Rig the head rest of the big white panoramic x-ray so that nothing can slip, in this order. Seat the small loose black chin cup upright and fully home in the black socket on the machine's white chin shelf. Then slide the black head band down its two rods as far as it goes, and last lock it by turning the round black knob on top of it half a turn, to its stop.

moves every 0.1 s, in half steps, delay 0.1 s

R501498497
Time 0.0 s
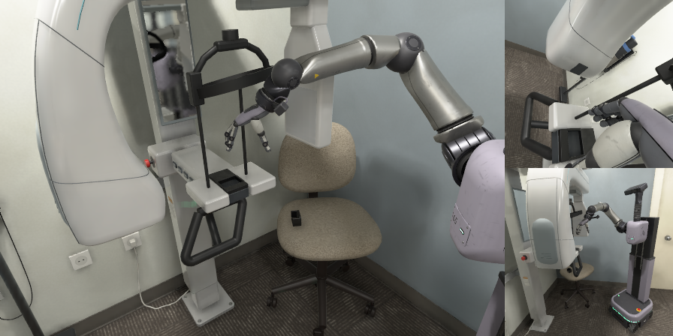C527 R493583435500600500402500522081t513490603i518589604m503590605r489590602e588533451

R510498494500498500500
R525498488500496500500
R550498480500494500500
R574498470500490500500
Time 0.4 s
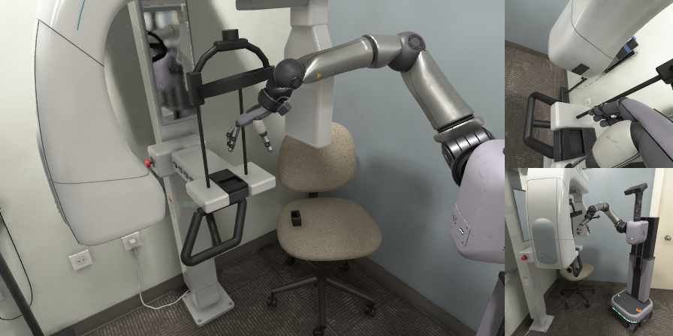C527 R496583434500600500402500520081t513490603i518589604m503590605r489590602e591532452

R582498467500490500500
R572498471500490500500
R548498480
R523500488
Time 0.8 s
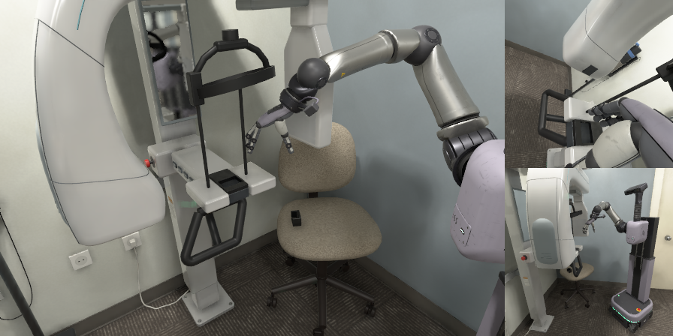C527 R509582429499600500401499514081t513490603i518589604m503590605r489590602e601530455

hold
hold
hold
hold
hold
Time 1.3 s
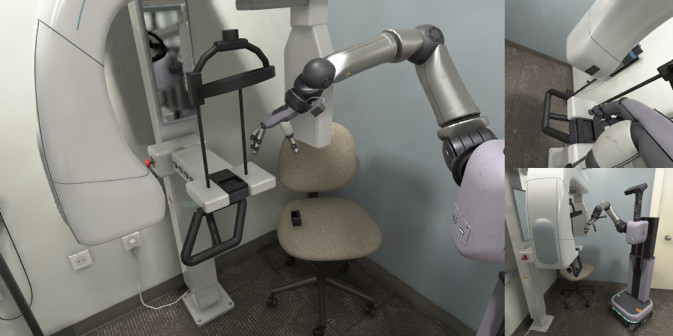C527 R509583429500600499401500514081t513490603i518589604m503590605r489590602e602530455

hold
R500498496
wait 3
R503502497502498499500
R517522493513498488500
R548566491535498469500
R591608495562500445500
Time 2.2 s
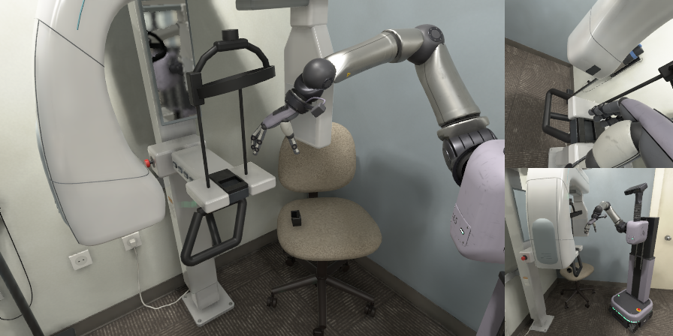C527 R511585429503600503401503513081t513490603i518589604m503590605r489590602e601529453

R622622509582500432500e458476422
R623600521585502438500e457482427
R592560525564500457500
R550526516536500477500
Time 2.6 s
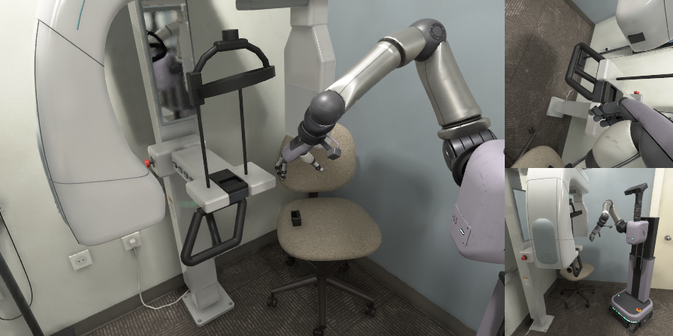C527 R531603432536582544407530521081t513490603i518589604m503590605r489590602e594525442

R520508507515500490500
hold
hold
hold
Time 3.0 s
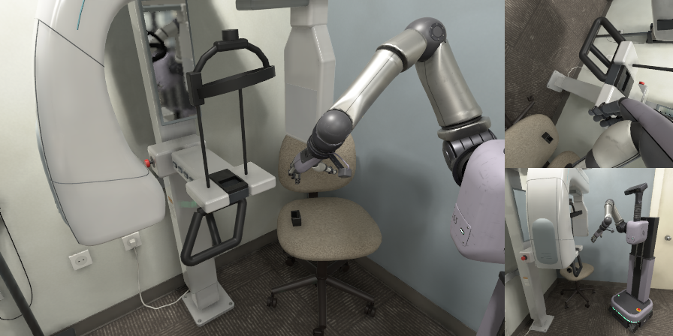C527 R535604434542574552409534525081t513490603i518589604m503590605r489590602e593525440

R501500497
R501504497
R501512497e501514502
R499522498e501524502
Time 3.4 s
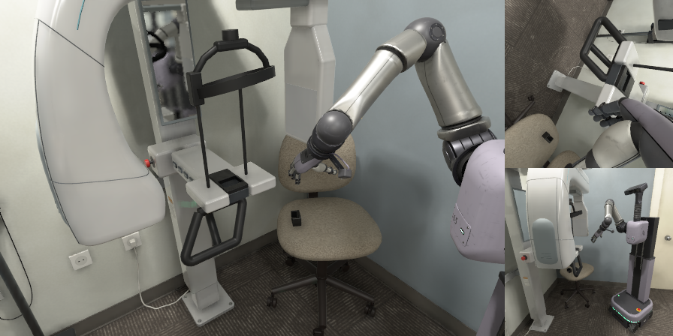C527 R535605434542574552409534525081t513490603i518589604m503590605r489590602e593526440

R500532500e503536501
R500540500e503542501
R502550499e500550500
R501558497e497554499
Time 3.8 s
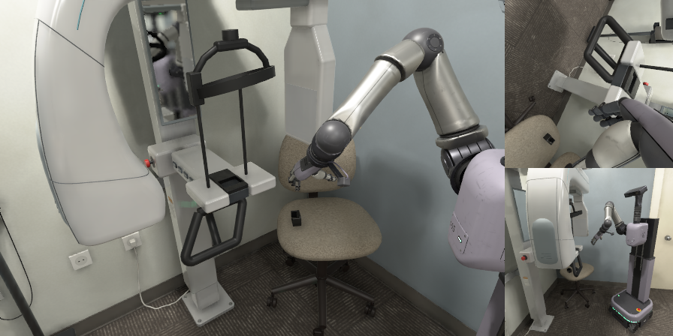C527 R535612434542574552409534525081t513490603i518589604m503590605r489590602e593532440

R501564497e494556500
R499560498e496554500
R499554498e498552501
R499550498e500552500
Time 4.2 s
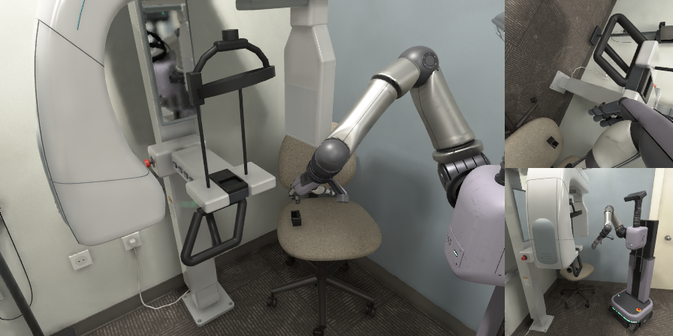C527 R535623434542574552409534525081t513490603i518589604m503590605r489590602e592542440

R501550497e500552500
R501548497e502552499
R501550497e502552499
R499552498e500554500
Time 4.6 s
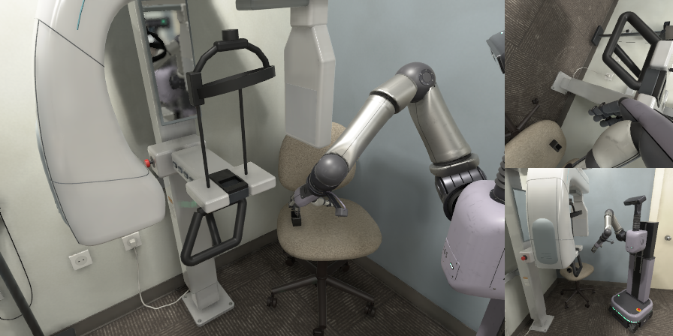C527 R535631434542574552409534525081t513490603i518589604m503590605r489590602e592551440

R499552498e500554500
R500554500e500554500
R502552499e500554500
R502554499e500554500
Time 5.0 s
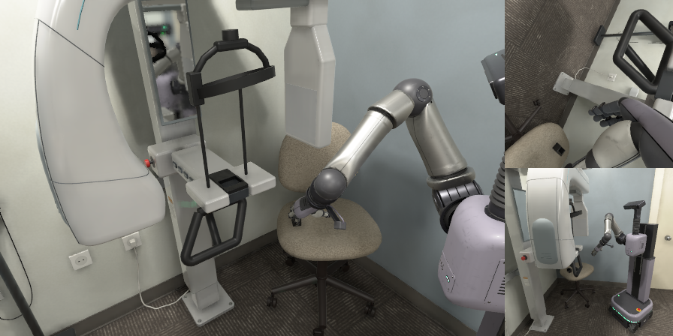C527 R535641434542574552409534525081t513490603i518589604m503590605r489590602e592560440

R501552497e500554500
R499552498e500554500
R499550498e500554500
R499552498e500554500
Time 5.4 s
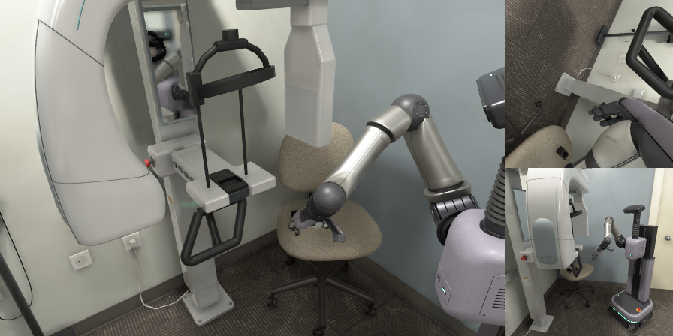C527 R535650434542574552409534525081t513490603i518589604m503590605r489590602e592569440

R501554497e500554500
R501554497e500554500
R501552497e500554500
R500550500e500554500
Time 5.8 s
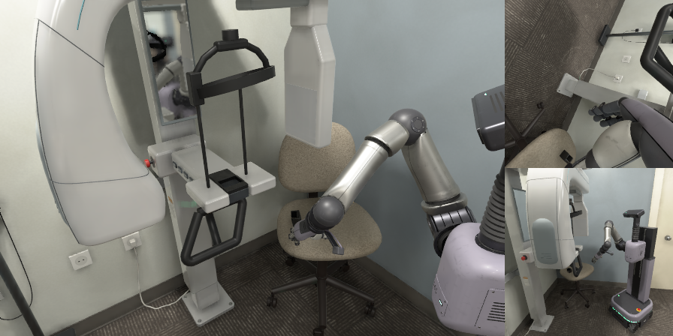C527 R535659433542574552409534525081t513490603i518589604m503590605r489590602e592578440

R500552500e500554500
R500552500e500554500
R501554497e500554500
R501552497e500554500
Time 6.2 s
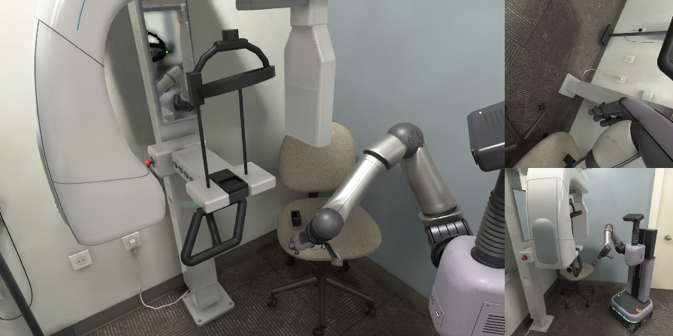C527 R535668434542574552409534525081t513490603i518589604m503590605r489590602e592588440

R501552497e500554500
R499550498e502552499
R499544498e504552500
R500534500e507546501
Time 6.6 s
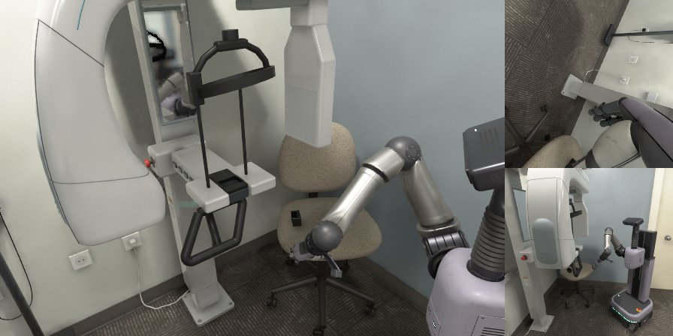C527 R535677434542574552409534525081t513490603i518589604m503590605r489590602e593597440

R502524499e505534502
R502514499e503518501
hold
hold
